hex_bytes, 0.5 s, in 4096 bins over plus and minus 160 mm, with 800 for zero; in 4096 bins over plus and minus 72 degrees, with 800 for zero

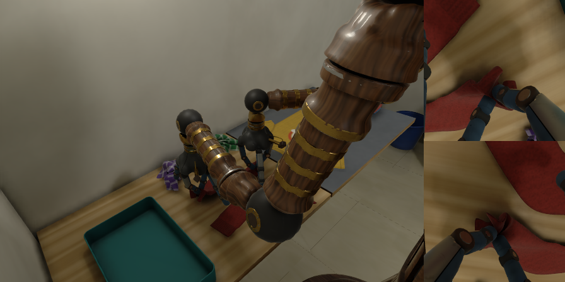R 118 712 848, 0 100 0, -100 0 -7, 0, tips 0 -8 180, 115 0 177, 0 10 181, -115 0 177. L -102 712 736, 0 100 1, -62 0 -79, 0, tips 0 9 180, 124 0 174, 0 -10 181, -115 0 177. Base. Camera 778, -4 57 82, 100 8 0

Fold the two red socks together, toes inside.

9ED4F76F27FA7FF873FFF800800800800800800800800800800800800A657716FD7FB809852FFF800800800800800800800800800800800800800800800
